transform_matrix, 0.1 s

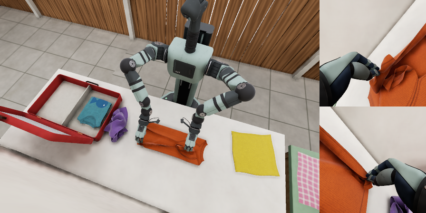R 627 -77 36, 39 5 -92, 91 9 40, 0, tips 12 37 104, 18 40 105, 3 43 106, -10 38 102. L 564 199 73, 33 3 -94, -94 -10 -33, 0, tips 13 -33 105, 18 -42 106, 3 -39 106, -11 -38 102. Base. Camera 872 166 1082, -44 -20 -87, -41 91 0
right matrix: -0.102 0.914 0.392 0.627 0.995 0.089 0.052 -0.077 0.013 0.395 -0.918 0.036; gripper: 0.000; thumb: 0.012 0.037 0.104; index: 0.018 0.040 0.105; middle: 0.003 0.043 0.106; ring: -0.010 0.038 0.102
left matrix: 0.104 -0.938 0.332 0.564 -0.995 -0.099 0.031 0.199 0.003 -0.333 -0.943 0.073; gripper: 0.000; thumb: 0.013 -0.033 0.105; index: 0.018 -0.042 0.106; middle: 0.003 -0.039 0.106; ring: -0.011 -0.038 0.102
base: 0.000 0.000 0.000

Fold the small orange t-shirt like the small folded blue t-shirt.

right matrix: -0.104 0.896 0.433 0.621 0.995 0.087 0.058 -0.078 0.015 0.436 -0.900 0.030; thumb: 0.019 0.075 0.076; index: 0.014 0.016 0.090; middle: 0.005 0.028 0.097
left matrix: 0.104 -0.917 0.386 0.547 -0.995 -0.097 0.038 0.197 0.003 -0.388 -0.922 0.055; thumb: 0.020 -0.074 0.076; index: 0.015 -0.016 0.090; middle: 0.005 -0.025 0.097
